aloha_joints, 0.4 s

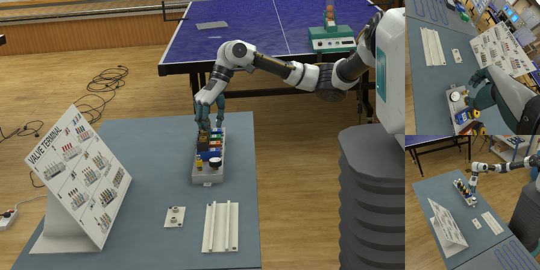R joints 22 50 101 74 -85 -31, 482 -389 177, 1 1 -100, 72 70 1, 30, tips 15 24 125, 23 70 126, 6 69 125, -10 40 66, -22 39 60. Torso joints 372. Base. Camera 367 1267 795, 8 -93 -36, -99 -6 -9
[0.375, 0.867, 1.755, 1.287, -1.483, -0.547, 0.31, 0.015, 0.024, 0.125, 0.023, 0.070, 0.126, 0.006, 0.069, 0.125, -0.010, 0.040, 0.066, -0.022, 0.039, 0.060, 0.372, 0.000, 0.000, 0.000]

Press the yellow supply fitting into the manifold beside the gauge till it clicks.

done
